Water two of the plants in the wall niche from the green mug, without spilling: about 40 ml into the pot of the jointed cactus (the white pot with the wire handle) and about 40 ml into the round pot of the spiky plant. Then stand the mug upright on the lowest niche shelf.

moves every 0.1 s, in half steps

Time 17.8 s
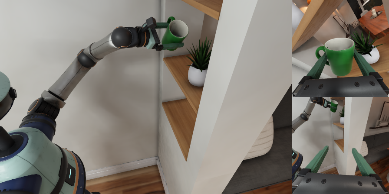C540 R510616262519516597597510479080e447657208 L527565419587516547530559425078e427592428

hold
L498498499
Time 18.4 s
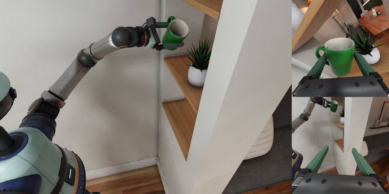C540 R510616262519516597597510479080e447657208 L527565419587516547530559425078e427592428

hold
L505492503503498499500
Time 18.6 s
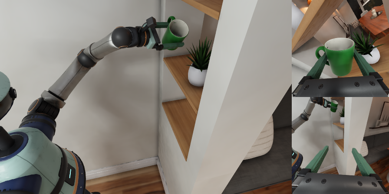C540 R510616262519516597597510479080e447657208 L527565419587516547530559425078e427592428

L512486506505496498500
L523480508510492498500
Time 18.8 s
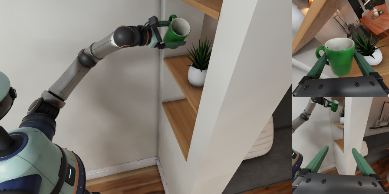C540 R510616262519516597597510479080e447657208 L529563421586514549532560427078e428592426

L533472515514488498500
L543468518518486496500
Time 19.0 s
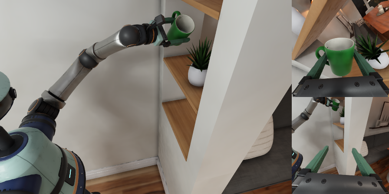C540 R510616262519516597597510479080e447657208 L533560423583511554536564432078e431590423

L551468520522484493500
L551474520523482494500
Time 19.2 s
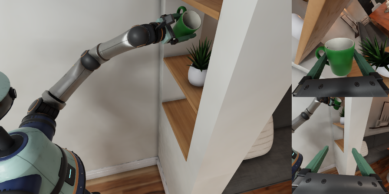C540 R510616262519516597597510479080e447657208 L539557425580504560541569440078e435589417

L546480515525482495500
L536486510529486497500
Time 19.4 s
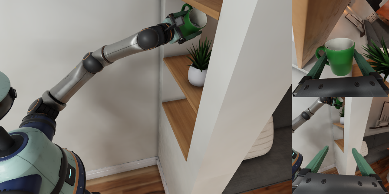C540 R510616262519516597597510479080e447657208 L544555427576498565546573450078e439589411

L524490506530492502500
L510494503532496508500
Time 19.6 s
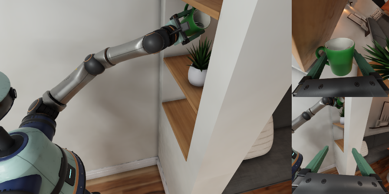C540 R510616262519516597597510479080e447657208 L546554427574491567546579460078e441590408

L503496499534500513500
L499498497533500515500e488492514
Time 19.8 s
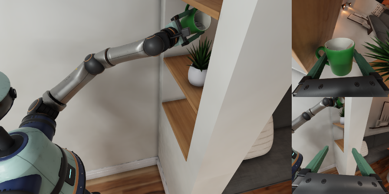C540 R510616262519516597597510479080e447657208 L546555427575488566542585468078e440590409

L500496496529500513500
L499498497519500508500e491488504
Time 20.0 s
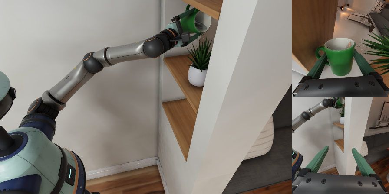C540 R510616262519516597597510479080e447657208 L547554426575484564537590479078e439589411

L501498498509500505500
L501498498505500503500
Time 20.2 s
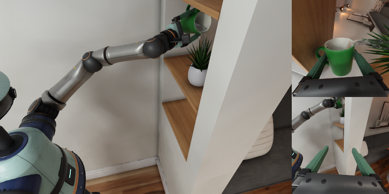C540 R510616262519516597597510479080e447657208 L547554427576484563536591481078e438588411

L499498497505500503500e494492499
L498498499505500503500e494490499
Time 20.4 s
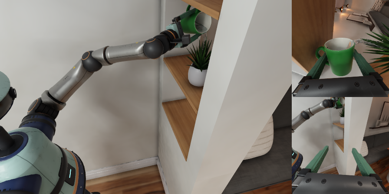C540 R510616262519516597597510479080e447657208 L547555426576483563535592482078e438587410

L498496499504500502500e494492499
L499498497505500503500e496494500
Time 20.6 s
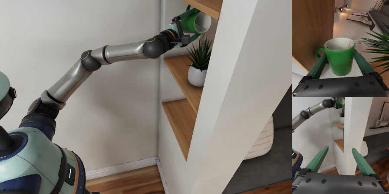C540 R510616262519516597597510479080e447657208 L547554426576483563534593484078e438587410

L499498497504500500500e496494498
L499498502489500494500
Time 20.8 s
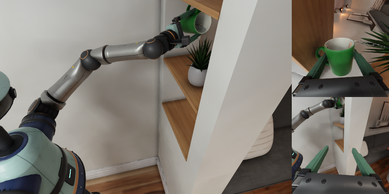C540 R510616262519516597597510479080e447657208 L547555426576482563534593484078e437586410

L498498504472500488500
L497498505465500484500
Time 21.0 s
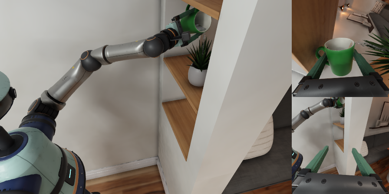C540 R510616262519516597597510479080e447657208 L547554427575486565539588473078e438586409

L495500504466500482500
L492502503468500483500
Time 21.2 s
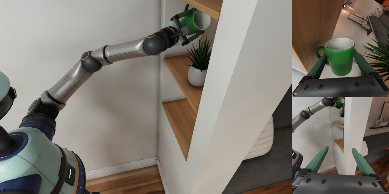C540 R510616262519516597597510479080e447657208 L546555427574490566545581462078e439586408

L487506504468498483500
L475514509466498482500
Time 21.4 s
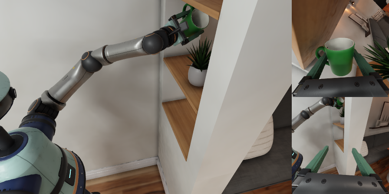C540 R510616262519516597597510479080e447657208 L545555428573492567549575455078e439587408

L462524512467498481500
L452532518469496482500
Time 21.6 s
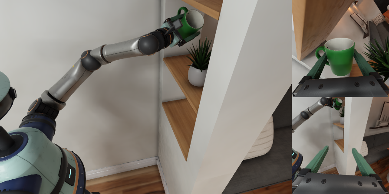C540 R510616262519516597597510479080e447657208 L540559429572496569556562445078e437587412

L447538520469494482500
L443546518469494482500
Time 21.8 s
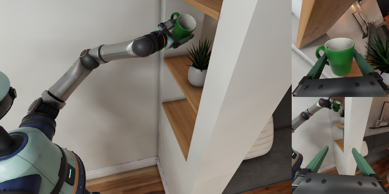C540 R510616262519516597597510479080e447657208 L534564431571500571561551439078e434589418

L440554516468494483500
L439566518466494482500e466522552
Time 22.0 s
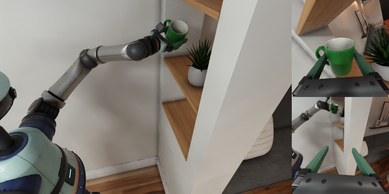C540 R510616262519516597597510479080e447657208 L527570433570504572565539435078e430591424

L440576516466494482500
L445588514470494484500
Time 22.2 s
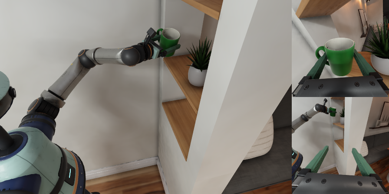C540 R510616262519516597597510479080e447656208 L522577434569507572568529432078e426594430

L453598512473494486500
L463606510477494488500
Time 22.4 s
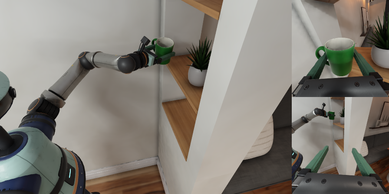C540 R510616262519516597597510479080e447657208 L516590435568511573571515431078e423599434

L471610508481496492500
L481610506485498494500
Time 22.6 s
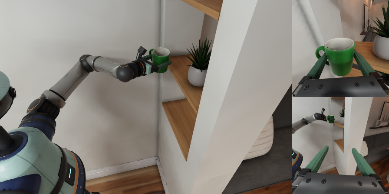C540 R510616262519516597597510479080e447657208 L514599436567513573572510431078e422605438

L489610508488498496500e488540519
L498610508493500496500e493540514
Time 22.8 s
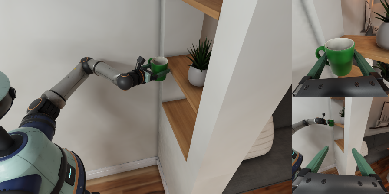C540 R510616262519516597597510479080e447657208 L513611437567515572573506431078e420609440

L507608508495500497500e499542511
L517608511494502499500e507542504
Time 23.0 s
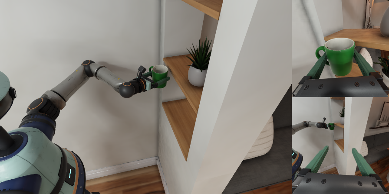C540 R510616262519516597597510479080e447657208 L514626438568516572572503431078e420614441

L525604513e508538502
L533604515498504499500
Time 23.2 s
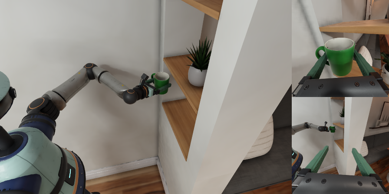C540 R510616262519516597597510479080e447657208 L517638440568517571572502430078e421619441

L540598514498504499500
L546596515498506499500
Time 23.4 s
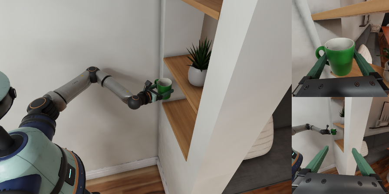C540 R510616262519516597597510479080e447657208 L522649441570517570571501429078e423623441

L552594516500506500500
L555592520500506500500
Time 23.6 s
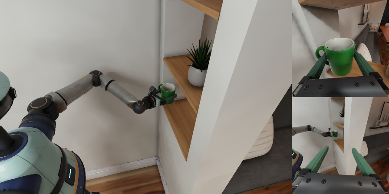C540 R510616262519516597597510479080e447657208 L528659444571517568569501428078e426628439

L560590520500508500500
L558586519500508500500e535536468
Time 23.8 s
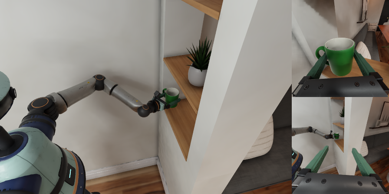C540 R510616262519516597597510479080e447657208 L534669446573517566567501426078e430633436

L556588518499506502500
L544578514498506499500
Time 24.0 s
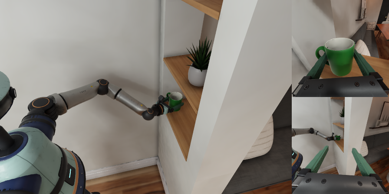C540 R510616262520516597597510479080e447657208 L540679448574518564565501424078e434637432

L531568510
L518548505500502500500
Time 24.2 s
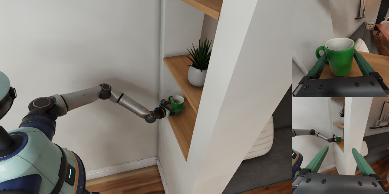C540 R510616262519516597597510479080e447657208 L543686449576517563564500423078e436642428

L509528500
L502510501
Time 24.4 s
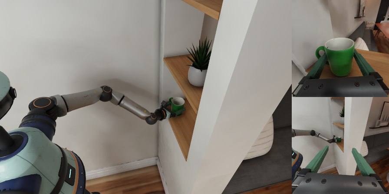C540 R510616262519516597597510479080e447657208 L544689449576517563564500423078e438644426

hold
hold
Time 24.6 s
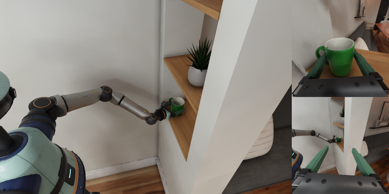C540 R510616262519516597597510479080e447657208 L543689449576517563564500423078e438644426

hold
hold
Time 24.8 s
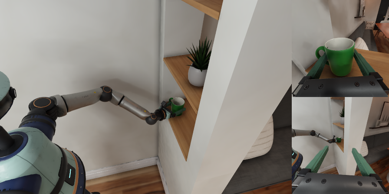C540 R510616262519516597597510479080e447657208 L543689449576518563564500423078e438644426

L500496500
hold
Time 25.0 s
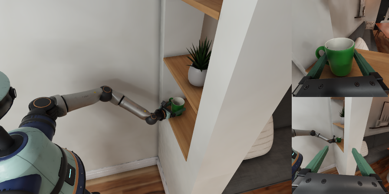C540 R510616262519516597597510479080e447657208 L543688449576518563564500423078e438644426

L500496500
hold
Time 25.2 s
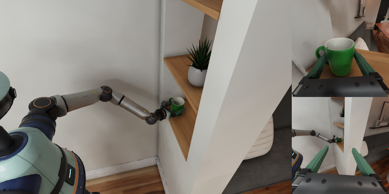C540 R510616262519516597597510479080e447657208 L544688449576518563564500423078e438644426

hold
hold
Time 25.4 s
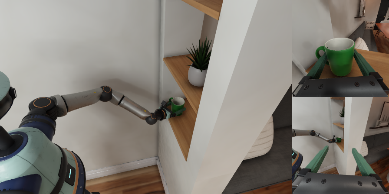C540 R510616262519516597597510479080e447657208 L544688449576518563564500423078e438644426

L500500500
L500504500
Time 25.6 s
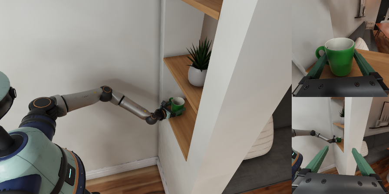C540 R510616262519516597597510479080e447657208 L544689450576517563564500423078e438644426

L501506498
L500498500
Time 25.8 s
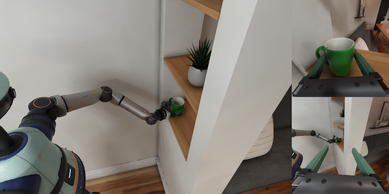C540 R510616261519516597597510479080e447657208 L544689450576517563564500423078e438645426

hold
hold
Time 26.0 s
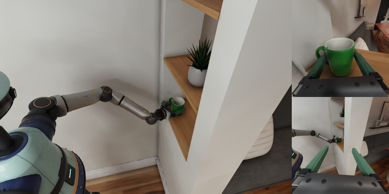C540 R510616262519516597597510479080e447657208 L544689450576517563564500423078e438644426

L498498499
hold
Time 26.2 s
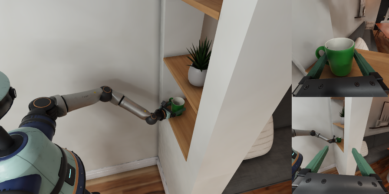C540 R510616262519516597597510479080e447657208 L544689449576517563564500423078e438644426

hold
L500500500500500500510
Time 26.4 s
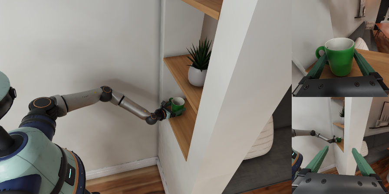C540 R510616262519516597597510479080e447657208 L544689449576517563564500423078e438644426

hold
L499500497
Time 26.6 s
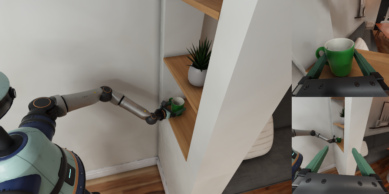C540 R510616261519516597597510479080e447657208 L544688450576517563564500423080e438644426

L493500492
L484498487
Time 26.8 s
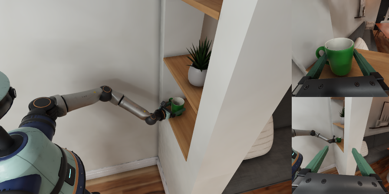C540 R510616262519516597597510479080e447657208 L543688449576517563564500423080e437644426

L470492475
L457490466
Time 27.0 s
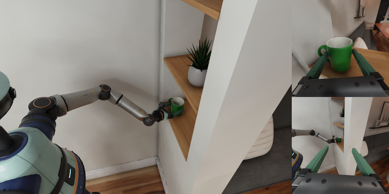C540 R510616261519516597597510479080e447657208 L539687445576518563564500423080e436644428

L443488454
L431486446
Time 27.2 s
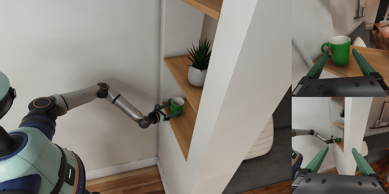C540 R510616262519516597597510479080e447657208 L532686440576518563564500423080e433643431

L421486443
L418490446e475494521
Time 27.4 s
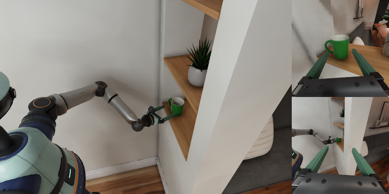C540 R510616261519516597597510479080e447657208 L523685433576518563564500423080e429642434

L422496455e476496519
L432498467e482500513
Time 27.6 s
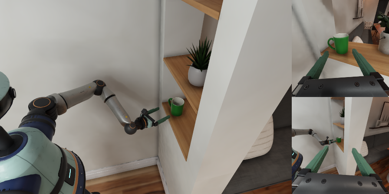C540 R510616261519516597597510479080e447657208 L517684429576518563564500423080e427641436

L450500478
L468500488
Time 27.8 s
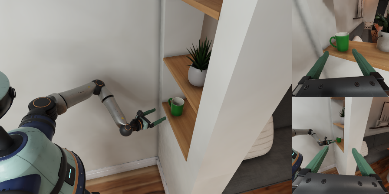C540 R510616261519516597597510479080e447656208 L511684426576518563564500423080e425642437

L485502494
hold
